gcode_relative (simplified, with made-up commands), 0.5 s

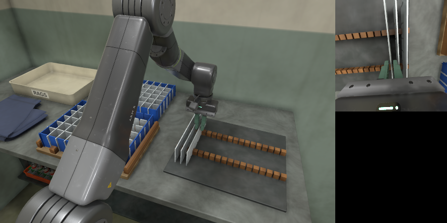R 629 -113 78, 0 0 -100, 5 100 0, 12. Base. Camera -76 -238 630, 78 29 -56, 35 -94 0

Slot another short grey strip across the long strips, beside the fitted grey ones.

G91 G1 X0.1 Y-0.1 Z-15.6 A0.0 B0.0 C0.0 S0.3
